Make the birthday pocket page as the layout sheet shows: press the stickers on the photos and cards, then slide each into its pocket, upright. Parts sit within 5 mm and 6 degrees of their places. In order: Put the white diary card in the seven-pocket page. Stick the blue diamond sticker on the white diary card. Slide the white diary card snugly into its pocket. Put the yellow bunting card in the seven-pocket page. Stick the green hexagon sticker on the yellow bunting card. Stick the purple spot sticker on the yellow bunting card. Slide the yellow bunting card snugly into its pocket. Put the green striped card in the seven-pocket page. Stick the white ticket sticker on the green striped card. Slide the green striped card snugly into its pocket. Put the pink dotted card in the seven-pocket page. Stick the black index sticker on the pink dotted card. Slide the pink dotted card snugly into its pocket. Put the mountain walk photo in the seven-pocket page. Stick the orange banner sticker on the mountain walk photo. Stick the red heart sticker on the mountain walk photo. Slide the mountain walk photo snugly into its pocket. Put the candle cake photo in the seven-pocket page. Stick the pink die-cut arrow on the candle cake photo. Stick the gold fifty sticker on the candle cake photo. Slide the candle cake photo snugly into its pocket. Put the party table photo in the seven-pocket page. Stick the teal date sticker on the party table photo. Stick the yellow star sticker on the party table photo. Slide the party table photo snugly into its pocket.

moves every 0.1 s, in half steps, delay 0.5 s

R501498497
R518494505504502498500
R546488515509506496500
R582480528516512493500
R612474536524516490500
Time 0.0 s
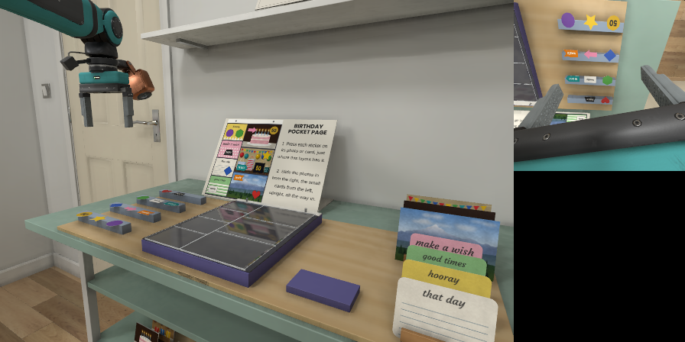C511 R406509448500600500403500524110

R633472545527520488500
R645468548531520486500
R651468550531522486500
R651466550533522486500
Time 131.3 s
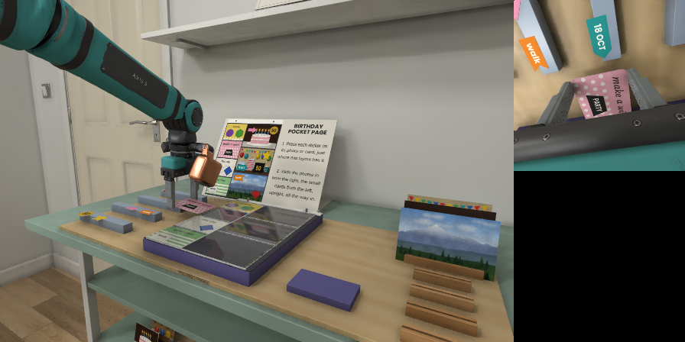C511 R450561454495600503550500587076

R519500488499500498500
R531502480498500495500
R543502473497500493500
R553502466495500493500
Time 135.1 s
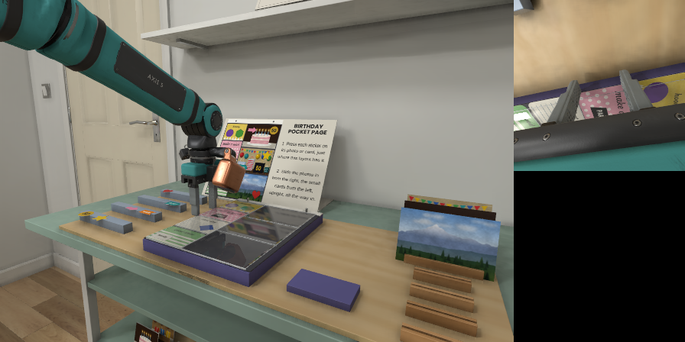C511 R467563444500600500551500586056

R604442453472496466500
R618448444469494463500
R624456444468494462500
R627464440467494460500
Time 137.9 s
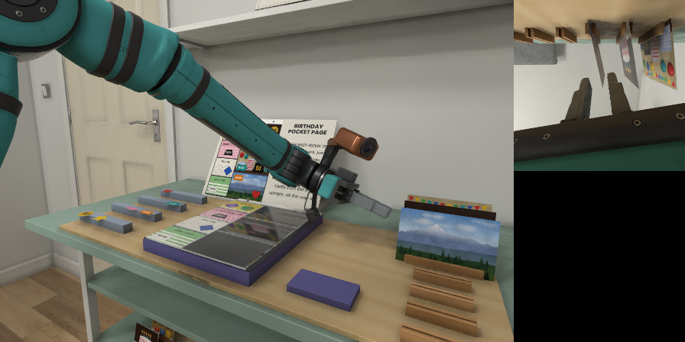C511 R567549399578531446549522584024

hold
R496496500
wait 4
R512502488
R525508478497500499500
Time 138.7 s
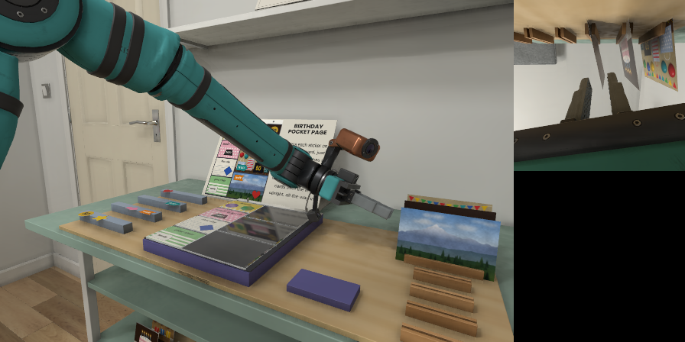C511 R567549399579531446549522584024

R536512471
R536512473
R525508483
R513502490
hold
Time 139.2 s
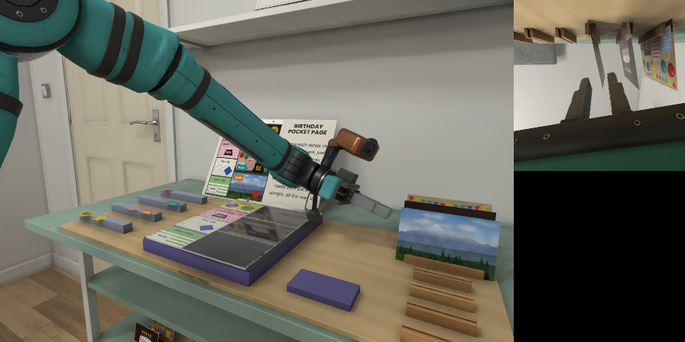C511 R567549399579531446549522584024

hold
R499496498500500500476
hold
hold
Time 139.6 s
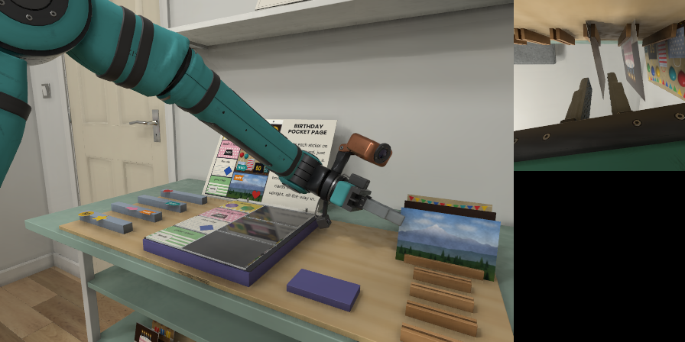C511 R573551395579530446549523584024

hold
R497492499
R500470504
R498444512498498501500
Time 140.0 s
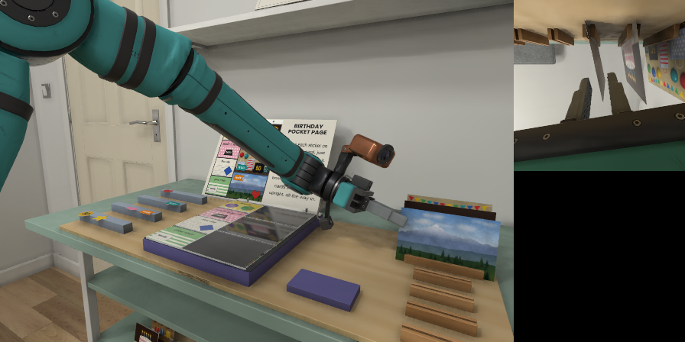C511 R573551395579530446549523584021

R481426526493496509500
R459424540484492518500
R435436550477488527500
R421448554472486532500
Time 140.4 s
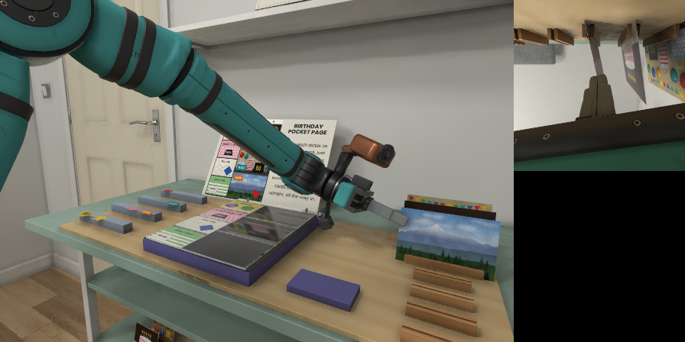C511 R574551395579530446549523584000

R412460547470484537500
R406470539468484538500
R400476526468484538500
R395484515468484538500
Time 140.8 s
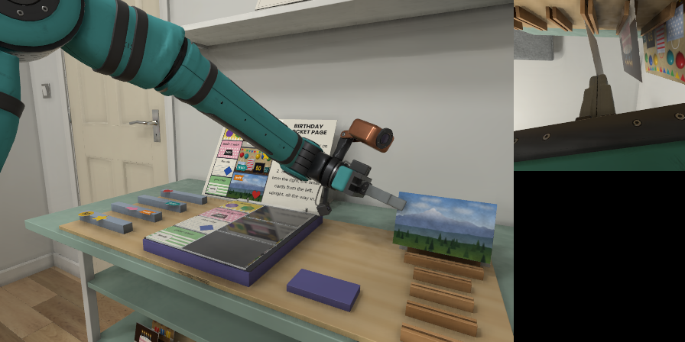C511 R572543398578531446547528584000

R392492501468484538500
R389496492468486538500
R387498486468486538500
R385500482468486538500
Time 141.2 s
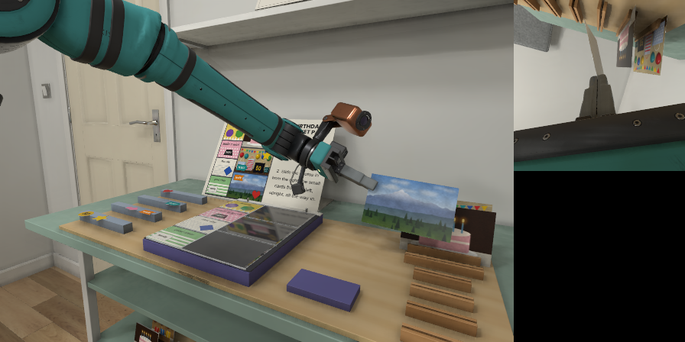C511 R559536406576537447533548581000

R385502482468486538500
R385502481469486540500
R386500480469486540500
R386500480469486540500
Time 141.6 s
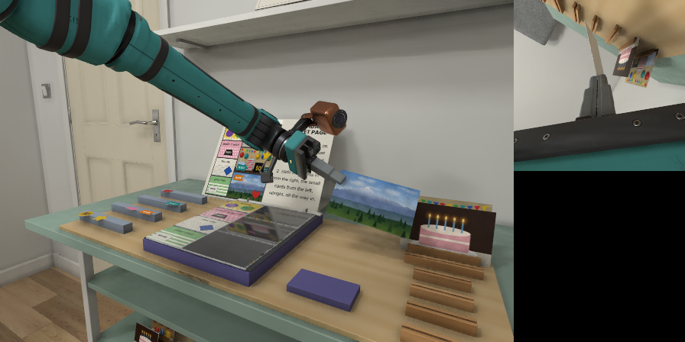C511 R543534407573542447515566573000

R386500480468486538500
R385502481468486538500
R385500481468484538500
R385502481470486537500
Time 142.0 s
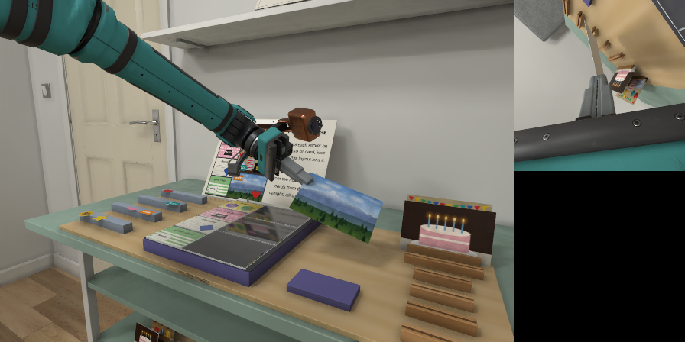C511 R526535405569547444496579561000

R386508484472486536500
R391520491474490531500
R410530500482492523500
R433532507
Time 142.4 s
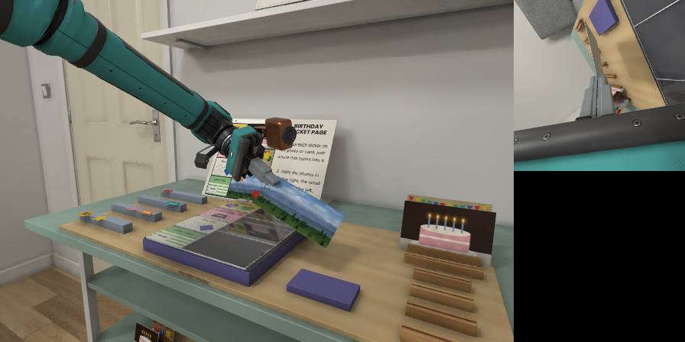C511 R509535402564550441475585546000

R462524508
hold
hold
hold
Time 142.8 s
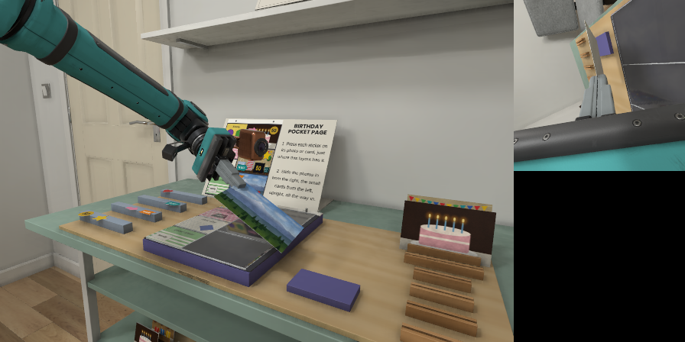C511 R492537399559552438456585529000

R497498499
hold
R497500499
R500506500
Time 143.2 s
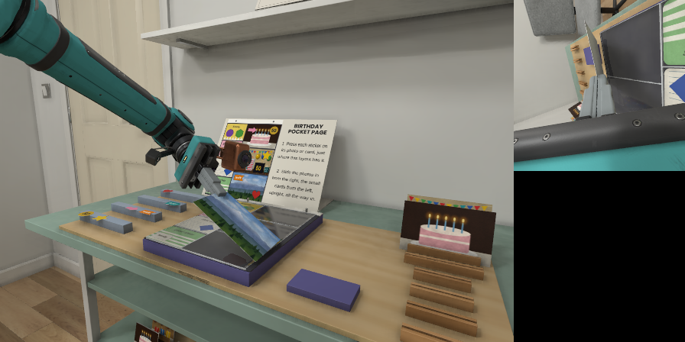C511 R484541401557553437450583524000

R498512501501502502500
R495520502
R489526505502502504500
R485536505503500507500
R485546505507500510500
R486552504507500512500
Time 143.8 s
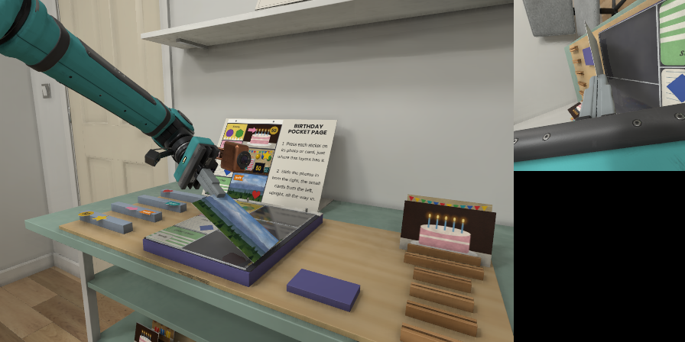C511 R483542401557553437450583525000

R488556503508500514500
R494556501506500515500
R497552499506500515500
R501536497505500511497
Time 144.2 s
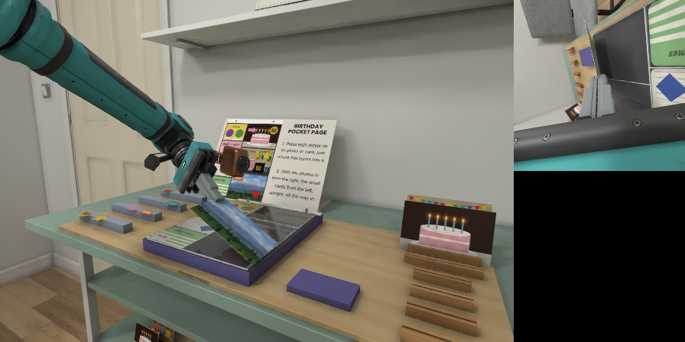C511 R482545402556554437450583525000

R501522497506500508513
R503506497
R505496496
hold
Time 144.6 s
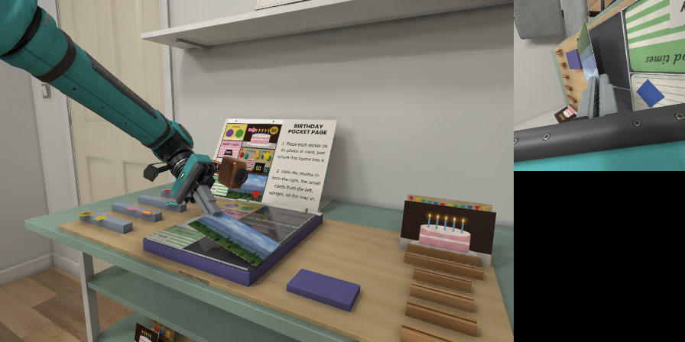C511 R480553402553558438445579528005

R501494497500500500500
hold
hold
hold
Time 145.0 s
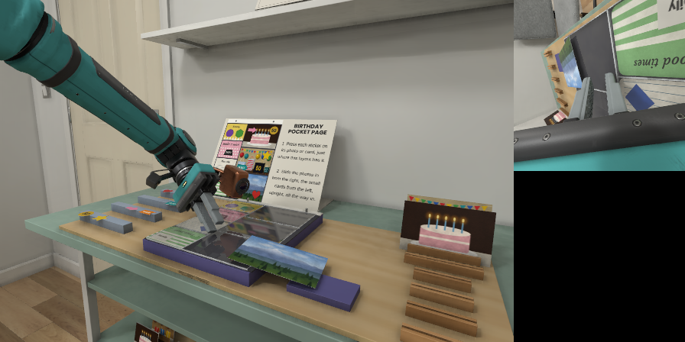C511 R481558402550562440442576529018

R483484512504502500500
R467472525509506500500
R455466533520512502500
R455468531531520502500
R457472525540526502500
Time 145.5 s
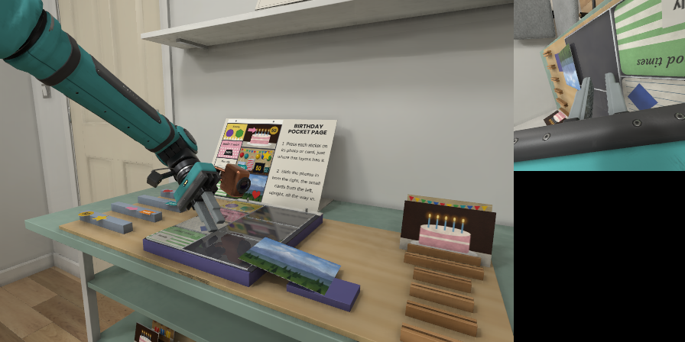C511 R481557402550562440441575530018

R459474522543528503500
R460474524545528504500
R460474524545528504500
R461476526547528503500
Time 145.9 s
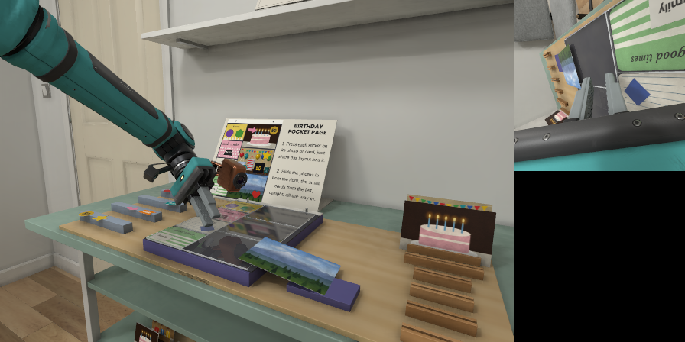C511 R478554405548565441442574534018

R459478527547530503500
R457484527547530503500
R456492528545530504500
R456502528545528504500
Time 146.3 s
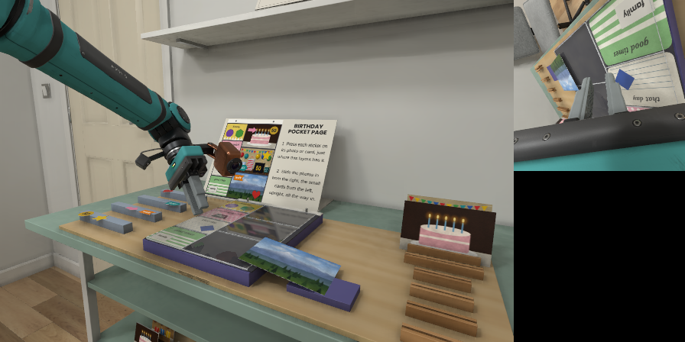C511 R471551409540577450447564556018

R456508530545528504500
R455512531547528503500
R455512531548528505500
R455512531548528505500
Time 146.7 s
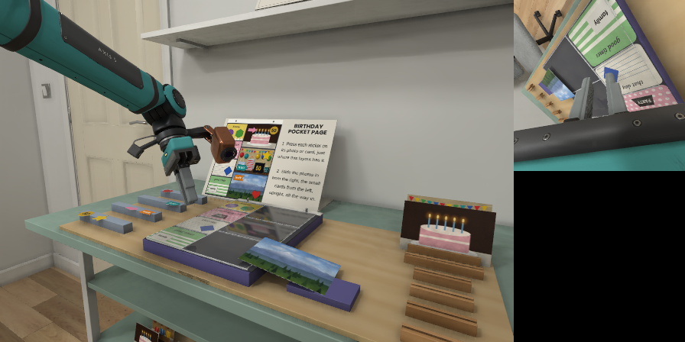C511 R465548413532588465457546577018

R456510530547528503500
R457510532547528503500
R455510533547530503500
R457508532547528503500
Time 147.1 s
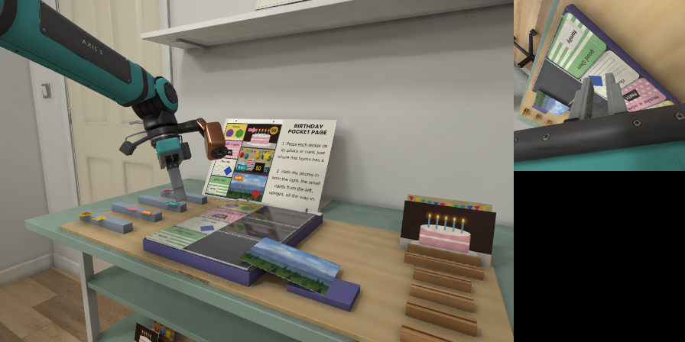C511 R459548418526595483469525592018

R457508532547528503500
R458508529545528504500
R456508530545528504500
R459508531547528503500
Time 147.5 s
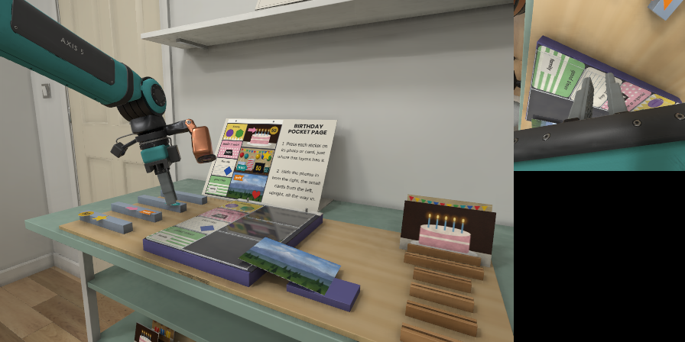C511 R452551423523597503483501599018

R458506529547528503500
R459506531547528503500
R458506529548528505500
R458506529548528505500
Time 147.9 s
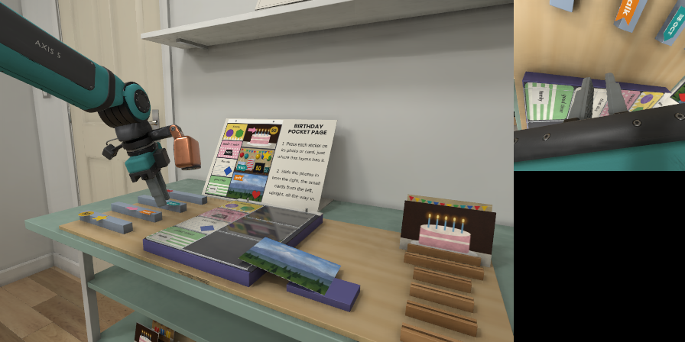C511 R445552428524594523498477597018

R460506528547528503500
R461508526545528502500
R465512524541524504500
R471524519532518503500
